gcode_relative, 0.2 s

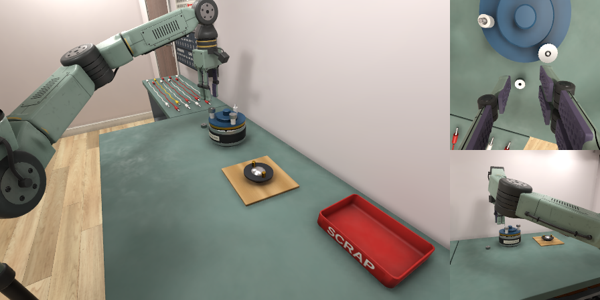R 809 118 159, 0 0 -100, -100 -6 0, 35. Base. Camera 319 -465 403, 58 61 -54, 71 -70 -4

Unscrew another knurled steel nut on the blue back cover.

G91 G1 X-3.4 Y-23.3 Z1.8 A0.1 B0.0 C-20.5 S34.9
